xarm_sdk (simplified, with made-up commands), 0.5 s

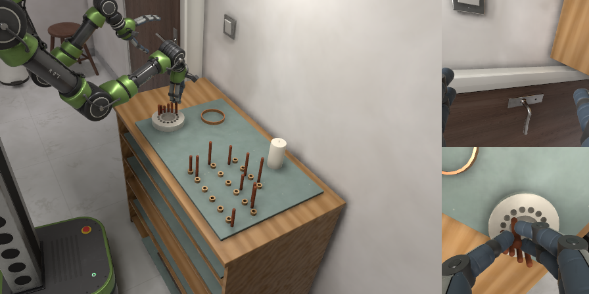R 613 66 992, -5 -2 -100, -66 -75 4, 3, tips 0 -10 146, 12 8 146, -12 11 147. L 576 327 1161, 91 19 -38, -37 -8 -93, 126, tips 0 75 145, 12 -74 147, -12 -74 147. Base. Camera 229 -1209 1825, 33 70 -63, 92 -37 6
right.set_servo_cartesian([612.8, 66.3, 991.7, 177.4, 1.5, -41.1])
right.set_gripper_position(18)
right.move_thumb(0.0, -10.2, 145.5)
right.move_index(11.5, 7.8, 146.3)
right.move_middle(-11.5, 11.5, 147.4)
left.set_servo_cartesian([575.8, 327.3, 1160.9, -112.1, -0.3, -77.8])
left.set_gripper_position(850)
left.move_thumb(0.0, 75.2, 145.4)
left.move_index(11.5, -74.1, 146.5)
left.move_middle(-11.5, -74.1, 146.5)
base.move(0.0, 0.0, 0.0)

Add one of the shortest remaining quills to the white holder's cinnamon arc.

right.set_servo_cartesian([615.0, 94.3, 980.8, 177.6, 1.3, -41.0])
right.set_gripper_position(0)
right.move_thumb(0.0, -8.1, 144.8)
right.move_index(11.5, 7.7, 145.5)
right.move_middle(-11.5, 8.0, 146.3)
left.set_servo_cartesian([575.7, 327.5, 1160.9, -112.1, -0.3, -77.8])
